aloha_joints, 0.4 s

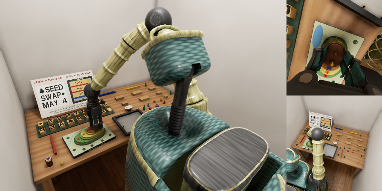R joints 149 -4 37 117 -25 -38 -42, 563 88 83, 0 0 -100, -99 -10 0, 49. Torso joints 517. Base. Camera -219 348 740, 69 -54 -49, -59 -80 5
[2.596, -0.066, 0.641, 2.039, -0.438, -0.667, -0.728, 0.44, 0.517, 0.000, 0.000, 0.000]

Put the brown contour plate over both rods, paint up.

[2.595, -0.067, 0.640, 2.039, -0.439, -0.666, -0.728, 0.56, 0.517, 0.000, 0.000, 0.000]
